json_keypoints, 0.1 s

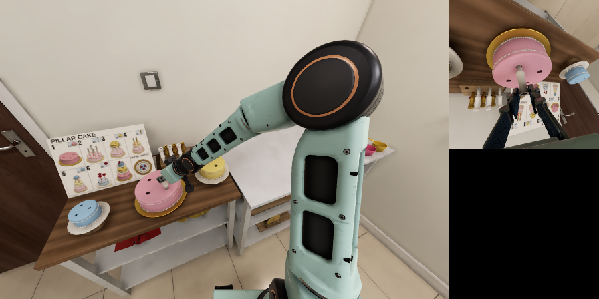R 452 397 171, 38 63 -68, -86 51 0, 23. Base. Camera 7 135 650, 80 0 -60, 0 -100 0
{"arm": {"points": [407.0, 321.7, 252.2, 470.7, 386.4, 170.8, 433.5, 408.4, 170.7]}, "base": [0.0, 0.0, 0.000]}

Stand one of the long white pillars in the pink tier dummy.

{"arm": {"points": [406.9, 321.3, 233.8, 465.8, 388.6, 152.2, 438.7, 404.7, 152.1]}, "base": [0.0, -0.1, 0.000]}
